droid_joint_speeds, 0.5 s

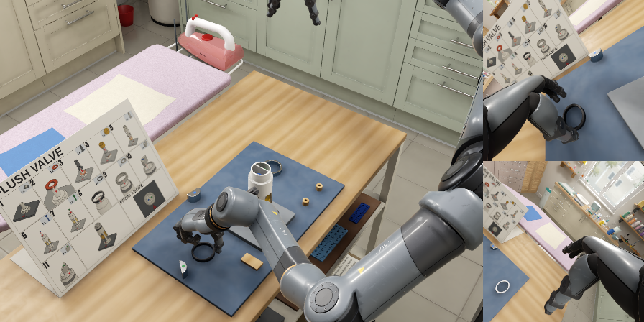R joints 61 72 -27 97 -109 89 -148, 585 -231 1302, 0 0 -100, 100 0 0, 96, tips 17 -13 122, 29 106 123, 6 107 125, -18 107 121. L joints 30 52 -56 97 23 -52 61, 610 218 906, 0 0 -100, -100 1 0, 71, tips 16 -3 124, 28 -90 125, 6 -90 125, -13 -40 66. Torso joints 785. Base. Camera 143 916 1940, 34 -65 -68, -89 -45 0

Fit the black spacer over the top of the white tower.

[0.00, 0.00, 0.00, 0.00, 0.00, 0.00, 0.00, 0.00, 0.000, 0.000, 0.000, 0.000, 0.000, 0.000, 0.000, 0.000, 0.000, 0.000, 0.000, 0.000, -0.04, -0.09, -0.03, -0.14, -0.09, 0.09, 0.02, 0.27, 0.000, 0.000, 0.000, 0.000, 0.000, 0.000, 0.000, 0.000, 0.000, 0.000, 0.000, 0.000, 0.000, 0.000, 0.000, 0.000]
